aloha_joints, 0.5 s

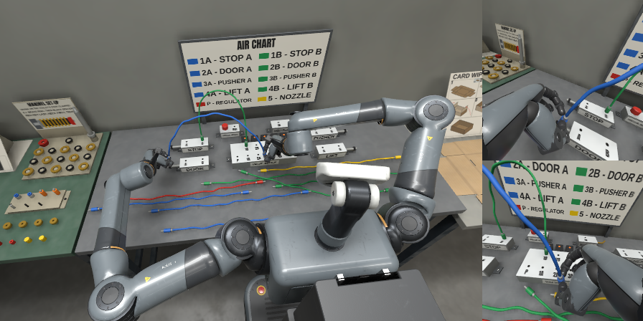R joints 119 55 -93 117 -99 59 -59, 455 78 107, 3 48 -88, 96 -26 -11, 1, tips 17 33 108, 25 57 109, 6 46 63, -14 43 56. L joints 107 139 -116 114 -71 34 -137, 480 445 112, 43 -56 -71, -75 -66 7, 0, tips 17 -36 108, 25 -59 108, 6 -45 63, -14 -43 57. Torso joints 517. Base. Camera -172 214 854, 64 -4 -77, -10 -99 -3
[1.869, 2.427, -2.019, 1.984, -1.231, 0.600, -2.386, 0.00, 0.017, -0.036, 0.108, 0.025, -0.059, 0.108, 0.006, -0.045, 0.063, -0.014, -0.043, 0.057, 2.077, 0.962, -1.626, 2.045, -1.734, 1.023, -1.030, 0.01, 0.017, 0.033, 0.108, 0.025, 0.057, 0.109, 0.006, 0.046, 0.063, -0.014, 0.043, 0.056, 0.517, 0.000, 0.000, 0.000]

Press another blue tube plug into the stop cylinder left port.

[1.872, 2.009, -2.149, 1.709, -1.048, 0.357, -2.367, 0.00, 0.022, -0.058, 0.093, 0.024, -0.040, 0.094, 0.006, -0.045, 0.063, -0.013, -0.043, 0.057, 1.989, 0.897, -1.635, 1.858, -1.722, 0.951, -1.143, 0.00, 0.020, 0.044, 0.103, 0.024, 0.045, 0.101, 0.006, 0.045, 0.062, -0.014, 0.044, 0.055, 0.517, 0.000, 0.000, -0.001]
